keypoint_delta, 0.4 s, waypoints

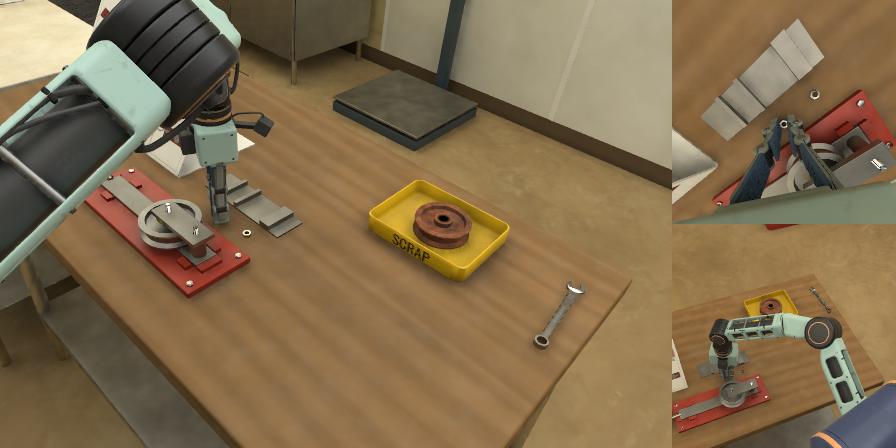R -166 597 755, 0 100 1, 36 1 -93, 12. Base. Camera 619, 4 63 77, 100 -6 0

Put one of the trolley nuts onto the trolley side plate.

R494431494500500487498500513
